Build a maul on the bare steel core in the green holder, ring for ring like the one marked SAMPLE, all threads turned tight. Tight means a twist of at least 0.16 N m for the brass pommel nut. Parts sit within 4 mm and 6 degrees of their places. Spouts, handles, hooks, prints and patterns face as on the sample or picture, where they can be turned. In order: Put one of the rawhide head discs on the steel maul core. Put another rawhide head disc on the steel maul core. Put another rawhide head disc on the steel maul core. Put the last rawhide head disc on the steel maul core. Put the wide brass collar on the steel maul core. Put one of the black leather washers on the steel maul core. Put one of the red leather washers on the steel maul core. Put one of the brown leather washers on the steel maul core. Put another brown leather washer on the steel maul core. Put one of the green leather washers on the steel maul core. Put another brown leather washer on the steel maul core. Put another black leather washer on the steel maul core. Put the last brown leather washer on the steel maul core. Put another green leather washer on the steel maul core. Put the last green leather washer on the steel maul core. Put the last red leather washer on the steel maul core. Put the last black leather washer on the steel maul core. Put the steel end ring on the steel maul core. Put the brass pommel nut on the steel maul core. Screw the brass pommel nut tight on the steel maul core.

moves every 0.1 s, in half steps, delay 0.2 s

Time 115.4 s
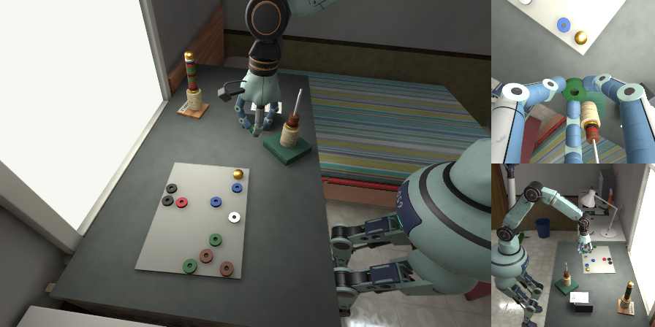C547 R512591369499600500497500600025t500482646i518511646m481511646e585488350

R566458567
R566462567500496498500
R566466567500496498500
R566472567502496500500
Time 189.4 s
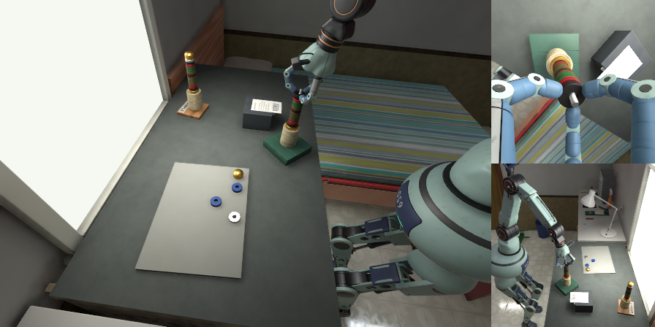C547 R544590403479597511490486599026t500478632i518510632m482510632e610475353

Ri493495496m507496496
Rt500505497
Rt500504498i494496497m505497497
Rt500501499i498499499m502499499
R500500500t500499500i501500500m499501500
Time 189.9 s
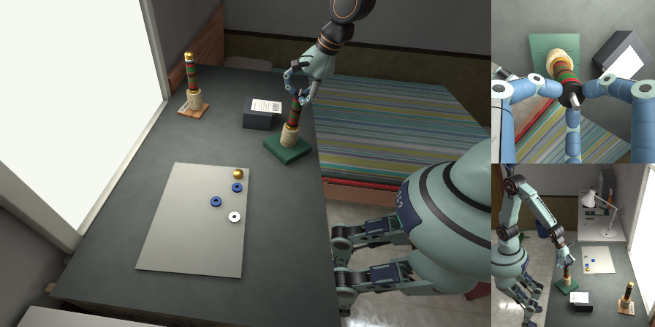C547 R544591403479597511490486599026t500478632i518509632m482510632e610475354

R500498500t500497500i503502500m497502500
R500494500t500494501i505503500m496503500
R500482498i506504500m495503500
R499470492
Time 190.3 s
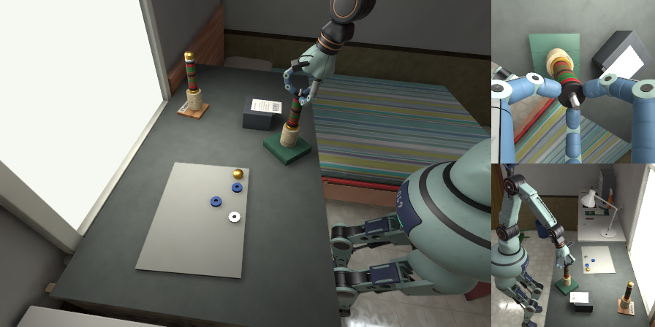C547 R544591403479597511490486599030t500476632i519510632m480512632e610475354

R497470462
R490478433498500498500m499501501
R477498416497500494500
R462518413497500494500
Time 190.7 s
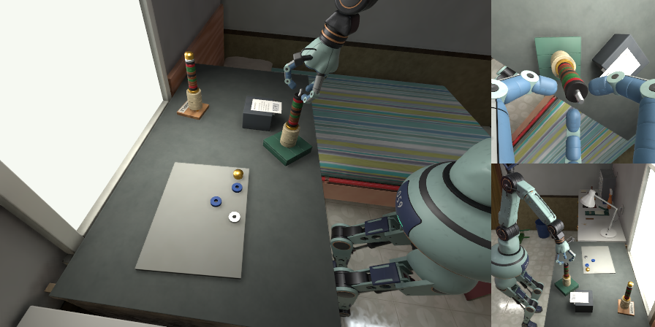C547 R543585398479597512490486599040t500472633i524513632m476514632e613473351

R453532416496500494500
R449538422496500494500
R447542426496500494500i500501501
R447546426496500494500
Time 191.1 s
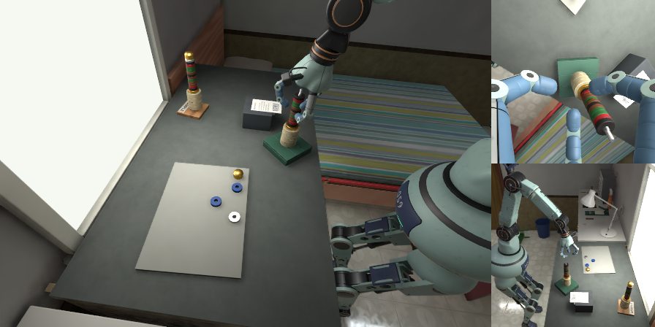C547 R535589379483598510490488599041t500472633i524514632m475515633e611474347

R446550428494500495500
R446552430496500494500
R446554434496500494500
R446556436496500494500
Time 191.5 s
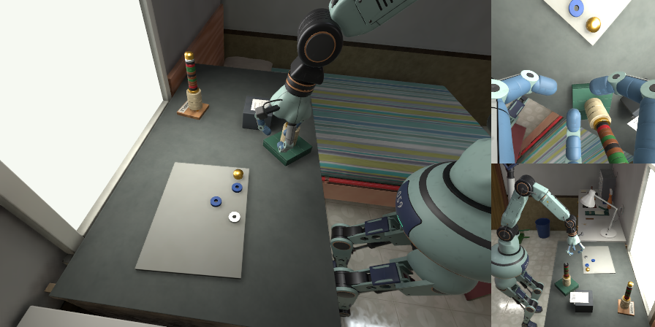C547 R524600362488599507490492599041t500472633i525515633m475515633e598479346

R447558438496500494500
R449562438496498494500
R451564440496498496500
R451566440496500496500
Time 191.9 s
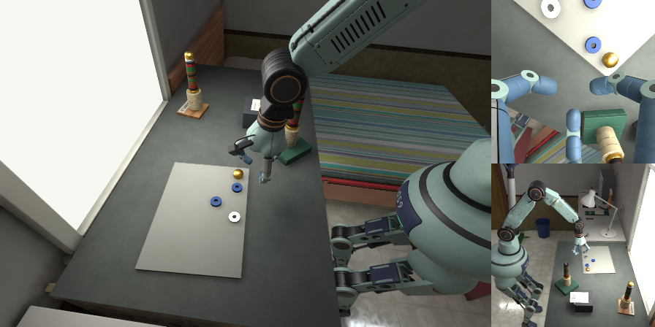C547 R513612348494600505489495599041t500472633i525515633m476515633e582489343

R455566446496500494500
R462564451496500494500
R471552462
R482540475498500500500
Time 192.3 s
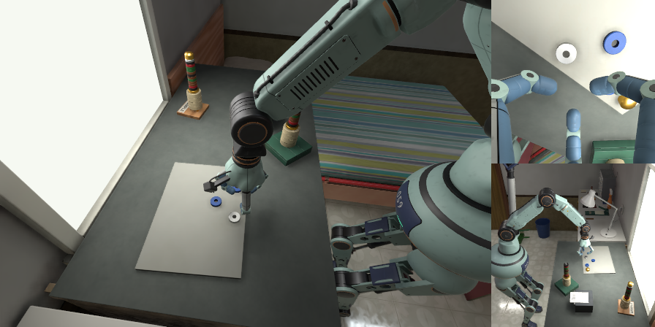C547 R503627335499600502489498599041t500472633i525515633m476515633e568503338

R491522489498500500500
hold
R500500500
hold
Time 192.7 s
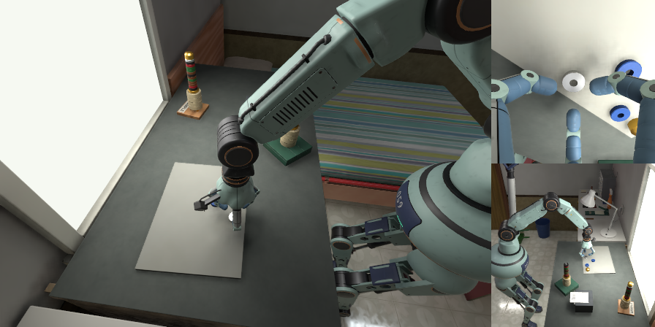C547 R500634330500600501489499599041t500472633i525515633m476515633e562511335

R500502500
R500518500
R500536502
R500540502
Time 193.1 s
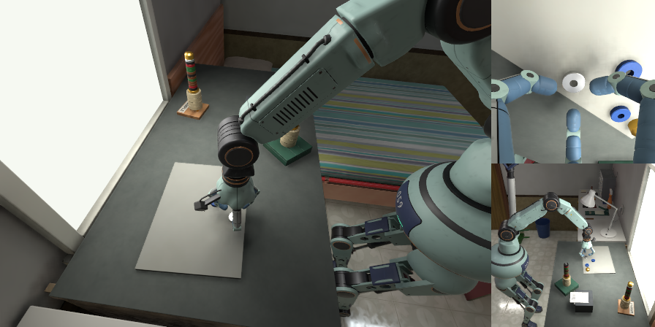C547 R500635330500600501489499599041t500472633i525515633m476515633e562512335

R500530500
R500516500
hold
hold
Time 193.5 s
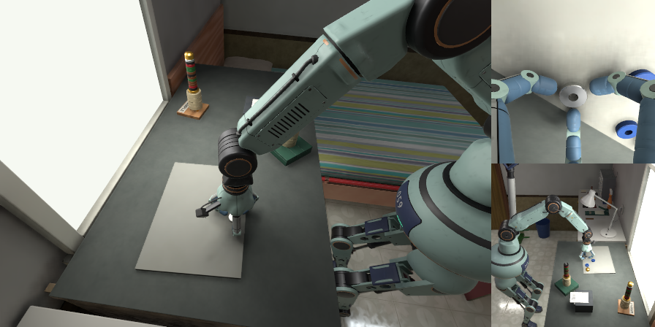C547 R500642331500600501489499599041t500472633i524515633m476515633e560516335

Rt500505500i496497500m504497500
hold
Ri496497500
Rt500503500i496498500m504498500
Ri496498500m504498500
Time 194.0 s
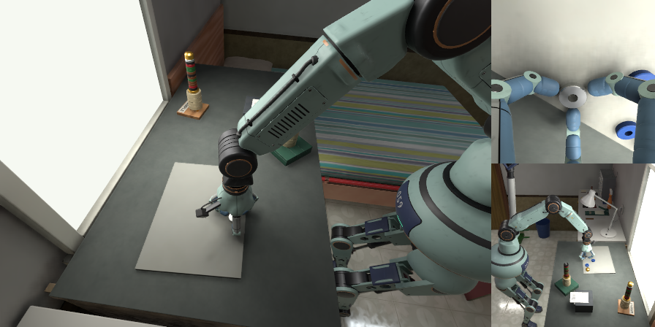C547 R500642331500600501489499599034t500475632i522513632m478513632e559516335

Rt500503500i496498500m504498500
Rt500499500i499500500m501500500
Rt500502498i496498497m504498497
Rt500505497i492495495m508495495
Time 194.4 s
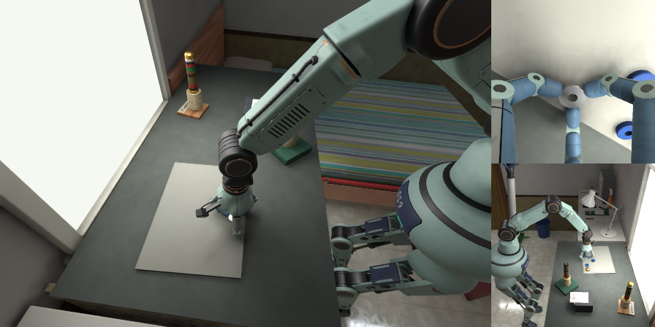C547 R500642331500600501489499599028t500478633i519511633m481511633e559516335

Rt500507496i490494493m510494493
Ri491495495m509495495
hold
hold
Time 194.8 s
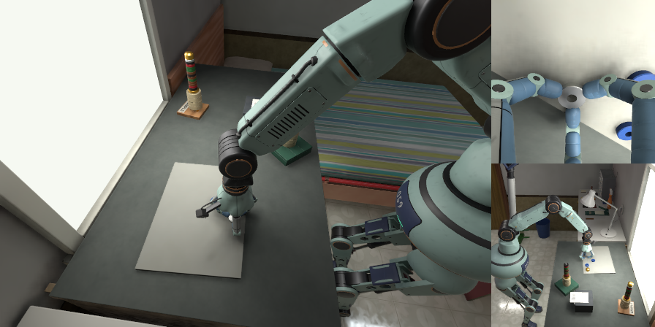C547 R500642331500600501489499599026t500478631i518510631m482510631e559516335

R500480502
R503460506
R512438517
R521426530
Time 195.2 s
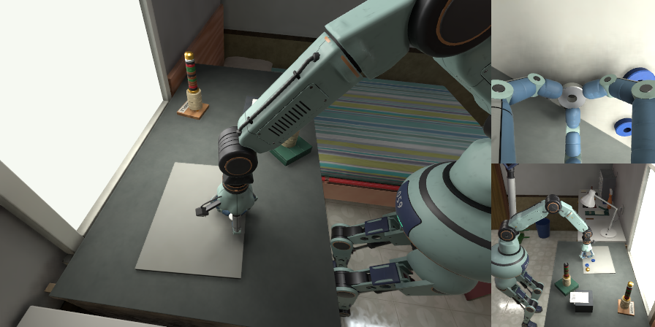C547 R500639331500600501489499599026t500478631i518510631m482510631e560515335

R528422544
R535424553
R539426557
R540428563
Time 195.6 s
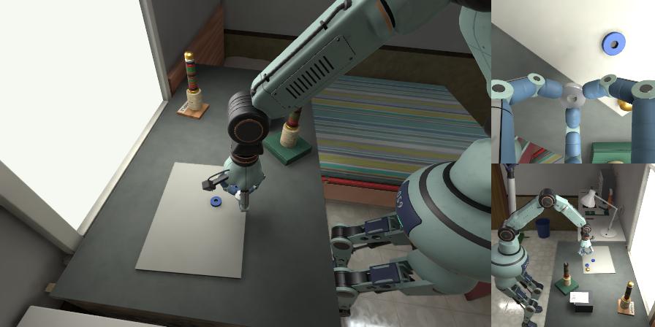C547 R504624339499600501489499599026t500478631i518510631m482510631e568504339

R542434565
R544436566
R544436568
R544440568
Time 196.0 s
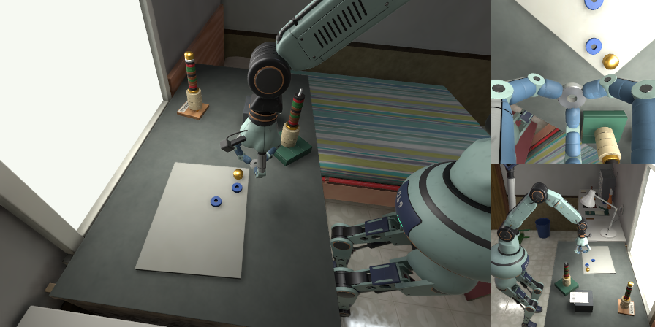C547 R513608353499600500489499599026t500478631i518510631m482510631e579492345

R544444570
R546446572
R548448572
R547452574
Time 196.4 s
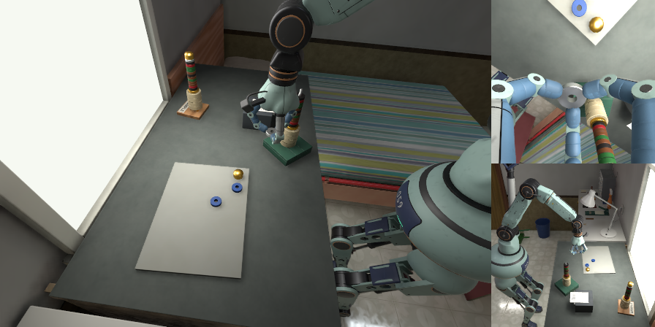C547 R523595368499600500489500599026t500478631i518510631m482510631e591484349

R549456578i491494495m509494495
R551462580
R551470578
R549478576
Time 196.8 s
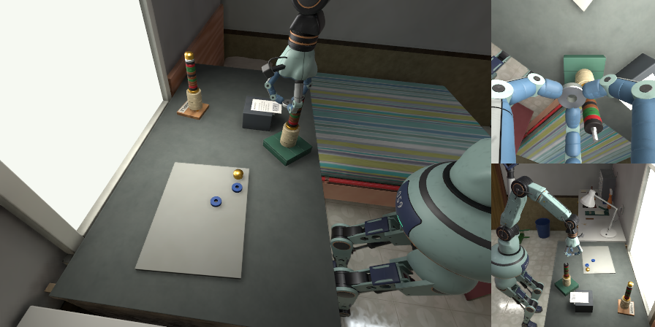C547 R533585386499600500489500599026t500478631i517510632m482510631e600479352

R540488563
R530498546
R516500525
R505500510
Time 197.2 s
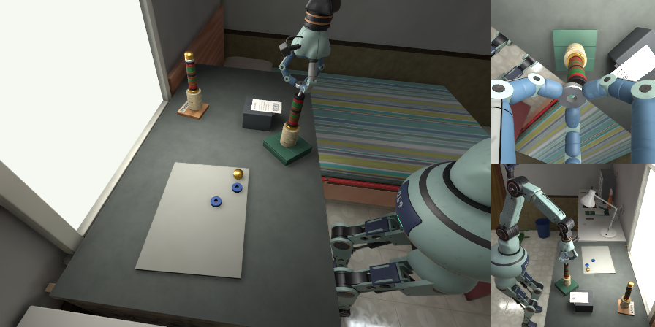C547 R543581401500600500489500599026t500478631i517510632m482510632e605477356

hold
hold
R500510500
R500520500
R498520500
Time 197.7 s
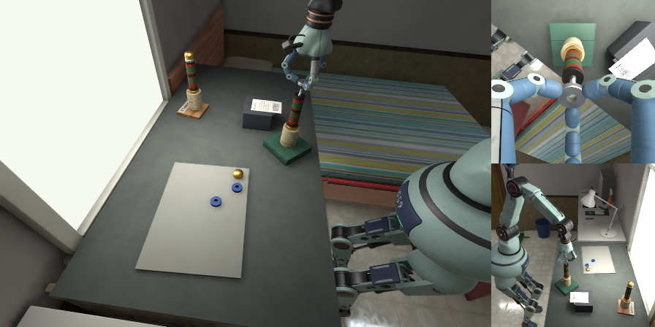C547 R544581403500600501489499599026t500478631i517510632m482510632e605477357

R498516500
R500516500
R502516500t500506497i492493494
R500516500
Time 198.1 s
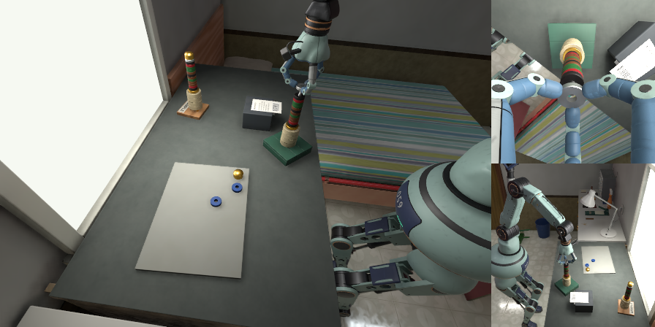C547 R544585403500600501489499599026t500478631i517510632m482510632e604478358

R500516500
R500514500
R500512500
hold
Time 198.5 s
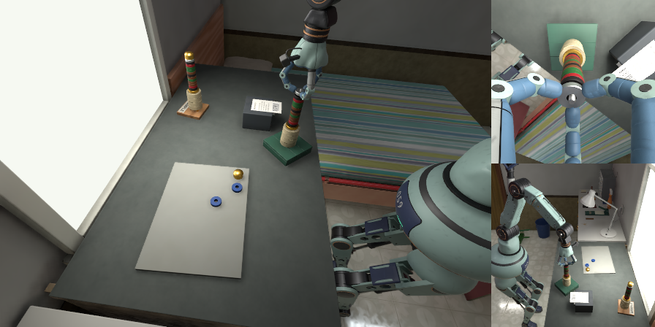C547 R544588403500600501489499599026t500478632i518509632m482510632e603479359

hold
Rt500506497i492494495m508495495
Rt500500504i498498503m502498503
Rt500484513i516509515m483509515
R500504500t500455517i540524518m460523518
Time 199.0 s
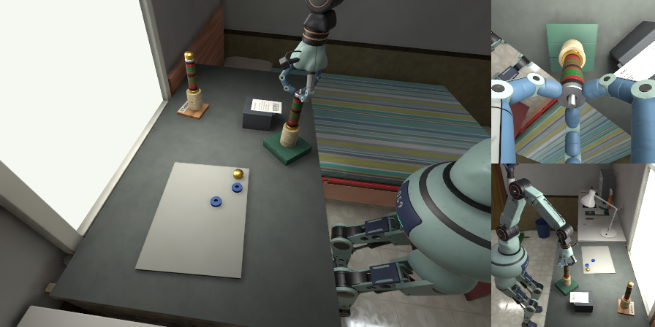C547 R544590403500600501489499599026t500478632i518509632m482510632e602480359

Rt500448511i551531511m451529510
Rt500460501m464522500
Rt500480497i519512496m481512496
hold
